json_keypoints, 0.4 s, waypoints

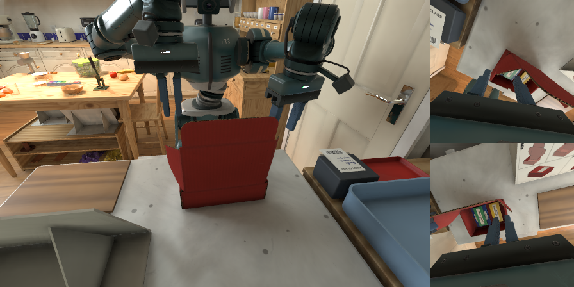R 589 -122 281, 13 1 -99, 1 -100 -1, 12. L 584 123 224, -7 -7 -99, 35 -93 4, 51. Base. Camera 981 -83 448, -83 10 -54, 12 99 1
{"right": {"points": [573.4, -122.8, 400.5, 588.7, -105.6, 281.6, 589.1, -137.9, 281.4]}, "left": {"points": [592.3, 131.0, 343.2, 596.1, 89.6, 225.1, 571.0, 155.9, 222.4]}, "base": [0.0, 0.0, 0.000]}

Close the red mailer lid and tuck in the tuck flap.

{"right": {"points": [587.8, -87.8, 420.4, 614.3, -71.9, 303.5, 614.7, -101.6, 303.3]}, "left": {"points": [603.4, 155.2, 345.8, 614.8, 107.6, 229.6, 567.9, 168.5, 225.6]}, "base": [-0.4, 0.1, 0.000]}
